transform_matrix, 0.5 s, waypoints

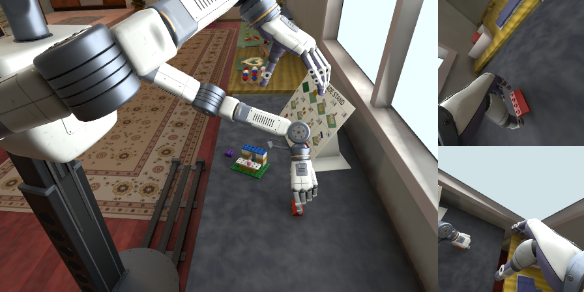R 620 76 491, 0 0 -100, 100 0 0, 96, tips 15 -12 123, 21 106 124, 4 106 125, -13 107 122, -28 104 102. L 667 199 38, 12 2 -99, -17 99 0, 50, tips 15 -2 125, 15 -90 125, 6 -43 74, -10 -40 66, -22 -39 60. Base. Camera 663 -511 734, -28 77 -57, 95 31 -6
right matrix: 0.000 1.000 -0.001 0.620 1.000 0.000 0.000 0.076 0.000 -0.001 -1.000 0.491; gripper: 0.096; thumb: 0.015 -0.012 0.123; index: 0.021 0.106 0.124; middle: 0.004 0.106 0.125; ring: -0.013 0.107 0.122; little: -0.028 0.104 0.102
left matrix: -0.978 -0.172 0.120 0.667 -0.170 0.985 0.021 0.199 -0.122 0.000 -0.993 0.038; gripper: 0.050; thumb: 0.015 -0.002 0.125; index: 0.015 -0.090 0.125; middle: 0.006 -0.043 0.074; ring: -0.010 -0.040 0.066; little: -0.022 -0.039 0.060
base: 0.000 0.000 0.000

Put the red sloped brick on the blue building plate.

left matrix: -0.976 -0.179 0.121 0.665 -0.177 0.984 0.022 0.199 -0.123 0.000 -0.992 0.020; gripper: 0.039; thumb: 0.015 -0.009 0.125; index: 0.015 -0.079 0.125; middle: 0.006 -0.043 0.075; ring: -0.010 -0.040 0.067; little: -0.021 -0.039 0.060
